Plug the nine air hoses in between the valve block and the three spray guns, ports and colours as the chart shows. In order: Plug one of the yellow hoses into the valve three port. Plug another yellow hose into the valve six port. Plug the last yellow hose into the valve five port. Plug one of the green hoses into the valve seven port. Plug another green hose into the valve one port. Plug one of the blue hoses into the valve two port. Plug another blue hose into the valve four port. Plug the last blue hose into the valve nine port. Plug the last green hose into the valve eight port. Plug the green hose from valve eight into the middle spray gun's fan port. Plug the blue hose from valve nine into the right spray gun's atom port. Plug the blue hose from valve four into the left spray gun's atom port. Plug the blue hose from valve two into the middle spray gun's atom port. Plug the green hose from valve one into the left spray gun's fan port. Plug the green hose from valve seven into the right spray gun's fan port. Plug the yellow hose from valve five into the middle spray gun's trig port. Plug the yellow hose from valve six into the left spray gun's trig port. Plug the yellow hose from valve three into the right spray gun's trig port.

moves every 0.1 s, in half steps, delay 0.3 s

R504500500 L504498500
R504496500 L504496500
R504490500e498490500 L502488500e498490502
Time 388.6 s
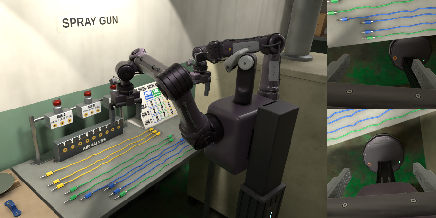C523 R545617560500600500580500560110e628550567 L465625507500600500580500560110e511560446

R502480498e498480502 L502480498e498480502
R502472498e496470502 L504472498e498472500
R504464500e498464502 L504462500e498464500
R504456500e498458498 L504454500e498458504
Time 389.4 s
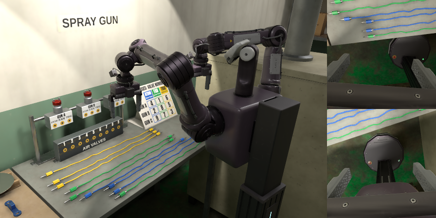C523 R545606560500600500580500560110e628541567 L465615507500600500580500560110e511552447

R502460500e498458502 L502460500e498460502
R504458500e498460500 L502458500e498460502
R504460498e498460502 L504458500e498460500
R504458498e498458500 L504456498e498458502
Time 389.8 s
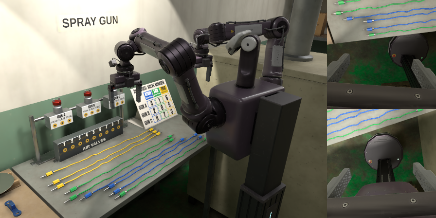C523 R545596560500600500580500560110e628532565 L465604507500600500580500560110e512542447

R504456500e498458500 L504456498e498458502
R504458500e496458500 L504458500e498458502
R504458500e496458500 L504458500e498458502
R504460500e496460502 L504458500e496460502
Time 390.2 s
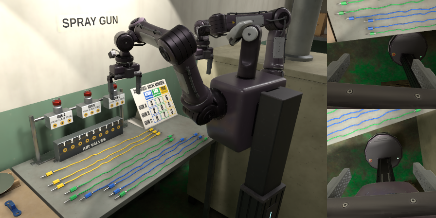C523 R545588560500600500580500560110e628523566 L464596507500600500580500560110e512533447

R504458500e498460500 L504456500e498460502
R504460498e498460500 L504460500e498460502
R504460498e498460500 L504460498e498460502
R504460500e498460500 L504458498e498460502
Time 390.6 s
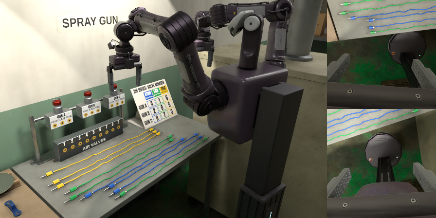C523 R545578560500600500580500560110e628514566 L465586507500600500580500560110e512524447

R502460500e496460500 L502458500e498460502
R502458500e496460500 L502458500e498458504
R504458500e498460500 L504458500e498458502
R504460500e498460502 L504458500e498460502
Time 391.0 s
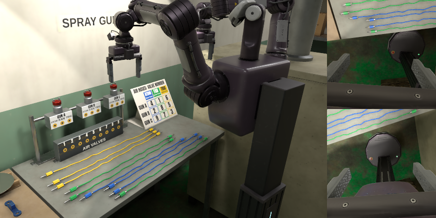C523 R545570560500600500580500560110e628505566 L465579507500600500580500560110e512515447

R504460498e498460500 L504458500e498460502
R504458498e498460500 L504458500e498460502
R504462500e498460504 L504462498e496462500
R504472500e496462510 L504470498e492466496
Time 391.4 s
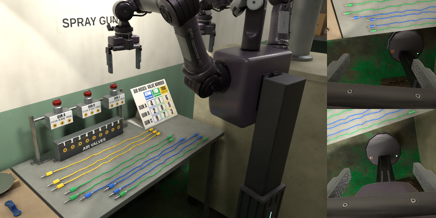C523 R545560560500600500580500560110e628496566 L464568507500600500580500560110e512506447

R504482500e496474508 L504480500e492476496
R504490500e498488504 Le496488500
hold
hold
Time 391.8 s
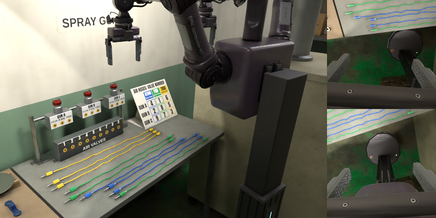C523 R545553560500600500580500560110e628487567 L464561507500600501580500560110e511498447

hold
B501502503
B503505511
B506510520
B509515530
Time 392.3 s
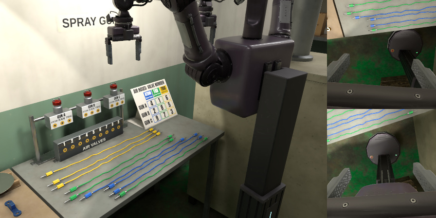C523 R545553560500600500580500560110e628486567 L464561507500600500580500560110e511496446

B511520539
B513524548
B515528555
B516532562
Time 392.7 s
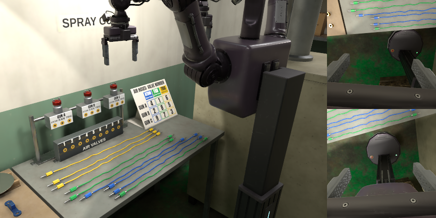C523 R538552558500600500576500565110e619486568 L461561500500600500576500565110e509496441

B517535567
B519537572
B520538576
B520540578
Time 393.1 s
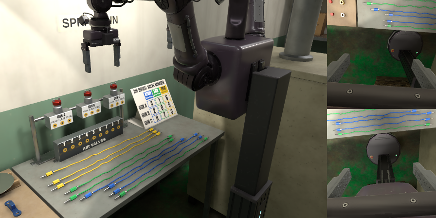C523 R515553545500600500565500576110e594486569 L448561475500600500565500576110e507496426

B520541579
B520541580
B520540579
B519539576
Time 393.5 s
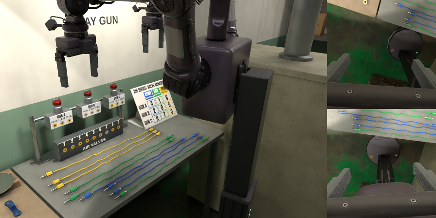C523 R488553522500600500545500589110e560486564 L439561439500600500546500589110e508496404

B519537572
B518534568
B516531562
B514528556
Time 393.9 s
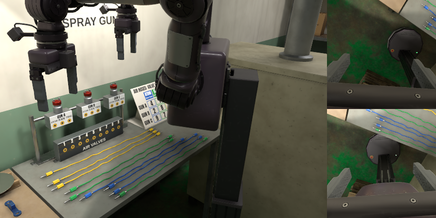C523 R467553491500600500523500597110e526486549 L439561399500600501523500597110e514496382

B513524548
B511520540
B509515530
B506511521
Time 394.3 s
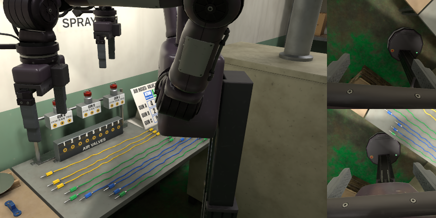C523 R456553467500600500506500600110e503486533 L445561371500600500506500600110e523496366

B503506512
hold
hold
hold
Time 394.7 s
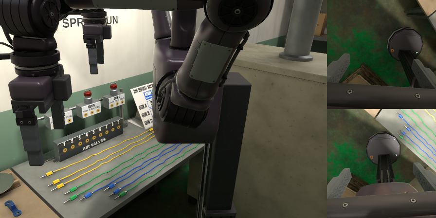C523 R452553449500600500494500600110e492486523 L452561352500600501494499600110e528496358

hold
hold
hold
hold
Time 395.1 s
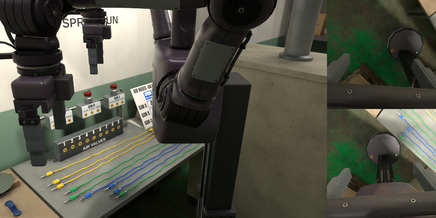C523 R452552450500600500493500600110e491486522 L453561353500600500493500600110e529496358

hold
hold
hold
hold
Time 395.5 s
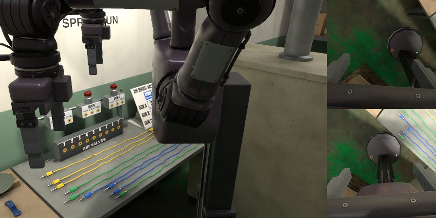C523 R451553448500600500493500600110e491486521 L452561351500600500493500600110e528496358

R500500500500502500500
R500502498498504498500
R498504498496508496500
R496506498494510496500
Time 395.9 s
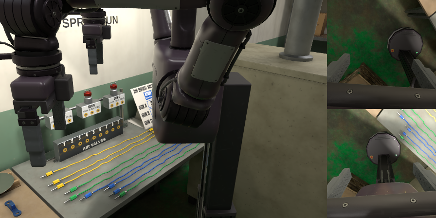C523 R452552449500600500493500600110e491486522 L452561352500600500493500600110e528496358

R494508496490514494500
R492510494490518492500
R490512492488522490500e464516516
R490514488486526488500
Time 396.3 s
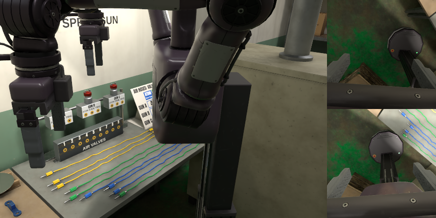C523 R451553448502600498497502600110e488487523 L452561352500600500493500600110e528496358

R488514488486530486500
R484516488486534484500
R480518486484538480500e448536530
R478520486482542476500
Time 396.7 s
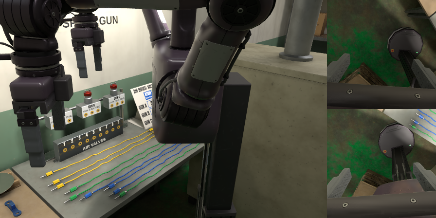C523 R448556445508599488516511598110e479491527 L452561352500600500493500600110e528496358

R476520488482546474500
R474522488484550470500
R470524488484556466500
R464526490486560462500e456568540
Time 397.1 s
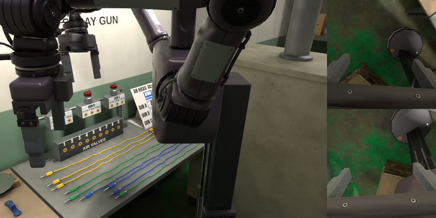C523 R443561442517595472545517588110e468499534 L452561352500600500493500600110e529496358

R462530494486562456500e462572540
R458534498488566452500
R454538504490568448500
R450544510489570444500
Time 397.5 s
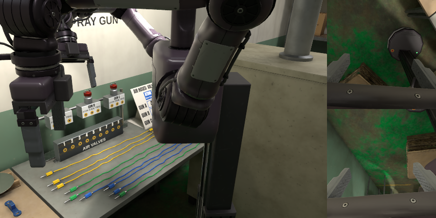C523 R436566439525585453580510559110e457513543 L452561352500600500493500600110e529496358

R446550516489572440500
R444558525493574436500
R444564533495574432500
R446572540495576430500
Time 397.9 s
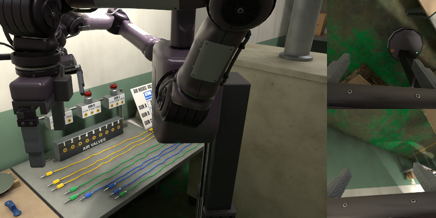C523 R425575439525569432596476512110e451531553 L452561352500600500493500600110e529496358

R448580548495576428500
R453586558495574428500
R457594568497574428500
R465600576497576428500e546562536
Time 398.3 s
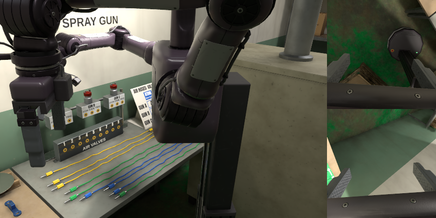C523 R414587444516556419572437471110e454549563 L452561352500600500493500600110e529496358

R473604582497574428500
R483608590497572430500
R491606594497572434500
R501604598497572436500e554522526
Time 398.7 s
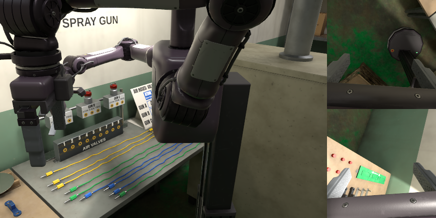C523 R402610460494550414494413450110e464563571 L452561352500600500493500600110e529496357

R511600602499570440500e554514524
R521596604499566444500e550508520
R527590604500564450500e548498518
R533584602502562454500e546494516
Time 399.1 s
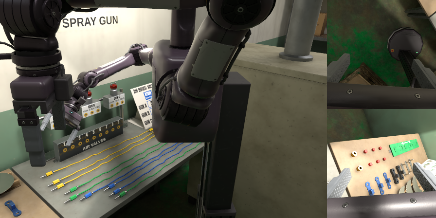C523 R400634480475556421430433475110e476569578 L452561352500600500493500600110e529496358

R537574600502558458500
R539564596502556464500
R541556590502552468500
R543548582504546472500
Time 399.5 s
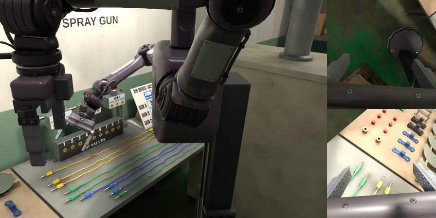C523 R405654503464568436407466516110e488569582 L452561352500600500493500600110e529496358

R541540574504542476500
R537532566504538480500
R535526560504532484500
R530520550504526486500
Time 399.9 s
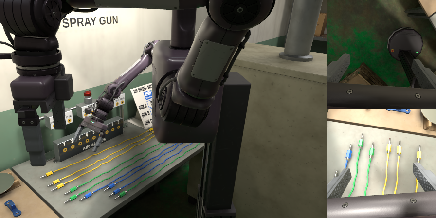C523 R413666521460577450414487549110e495565584 L452561352500600500493500600110e528496358

R526516540502522490500
R520510530502518492500
R514506522502512494500
R508502512502506498500
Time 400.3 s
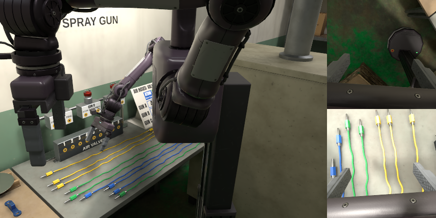C523 R421673537461585464430498572110e498562585 L452561352500600500493500600110e528496358

hold
hold
hold
hold
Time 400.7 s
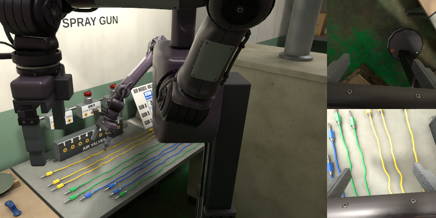C523 R424675542461587469438500578110e500560585 L452561352500600500493500600110e528496358

hold
R504498498
hold
R504498498
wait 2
R488502496500500500460
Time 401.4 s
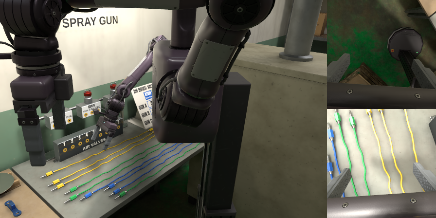C523 R424675542461587469438500578110e500560585 L452561352500600500493500600110e528496358

R472506492500498500460
R454510486500496500460
R438514483500496500500
R424516481500494500460
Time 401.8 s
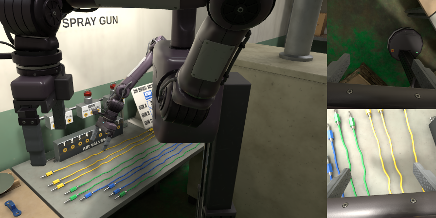C523 R423675541461587469438500578110e499561585 L452561352500600500493500600110e528496358

R416518479500494500460
R412520477500494500460
R412520477502494500463 L504500498
R410520477502494500500
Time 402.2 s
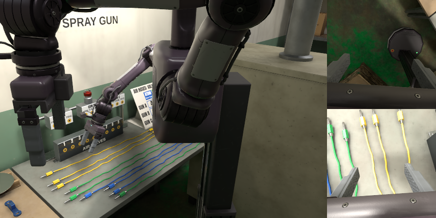C523 R410678538462586467435500576080e491570583 L452561352500600500493500600110e528496358

R410522477500494500500
R416528477500494500500e419536435
R424534477502494500500
R440540479502496502500
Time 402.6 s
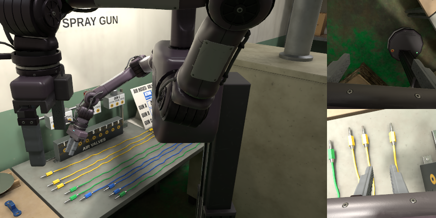C523 R387684533464587465431501572029e476582574 L452561352500600500493500600110e529496358

R464546482
R482538488
R494526492
R500514498
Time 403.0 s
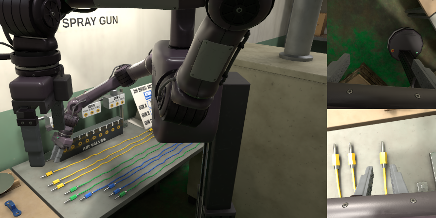C523 R371693528466587464428501569029e460590560 L452561352500600500493500600110e529496358

hold
hold
hold
hold
